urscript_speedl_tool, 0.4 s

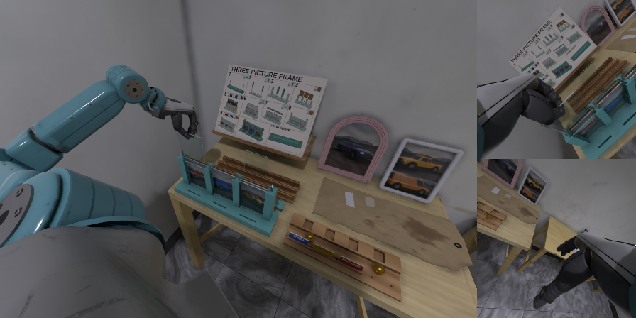R 468 322 -133, 0 100 0, 77 0 64, 96, tips 15 -12 123, 21 106 124, 4 106 125. L -158 326 517, 7 100 5, -58 8 -81, 0, tips 17 -43 122, 22 -56 124, 5 -54 122. Base. Head 51 39. Camera 605, 0 63 77, 100 0 0

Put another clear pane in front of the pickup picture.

speedl(in_tool([0.000, 0.000, 0.000, 0.00, 0.00, 0.00]), a=5) # right
rq_move(0) # right
set_thumb([0.000, 0.000, 0.000]) # right
set_index([0.000, 0.000, 0.000]) # right
set_middle([0.000, 0.000, 0.000]) # right
speedl(in_tool([-0.004, 0.014, 0.178, 0.00, 0.00, 0.00]), a=5) # left
rq_move(255) # left
set_thumb([0.000, 0.000, 0.000]) # left
set_index([0.000, 0.000, 0.000]) # left
set_middle([0.000, 0.000, 0.000]) # left
set_base([0.000, 0.000, 0.000])
set_head([0.00, 0.00])
